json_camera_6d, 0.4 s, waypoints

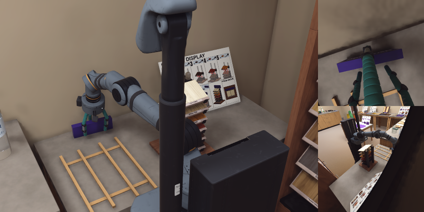R -308 98 1718, -12 68 73, 58 -54 61, 95. Base. Camera 1037, 0 -85 -53
{"arm": {"position": [-0.308, 0.098, 1.718], "rotation": [-0.805, -0.496, 0.326, 0.581, -0.544, 0.606], "gripper": 0.095}, "base": [0.000, 0.000, 0.000]}

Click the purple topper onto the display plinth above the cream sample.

{"arm": {"position": [-0.308, 0.103, 1.724], "rotation": [-0.805, -0.497, 0.325, 0.581, -0.549, 0.601], "gripper": 0.054}, "base": [0.000, 0.000, 0.000]}
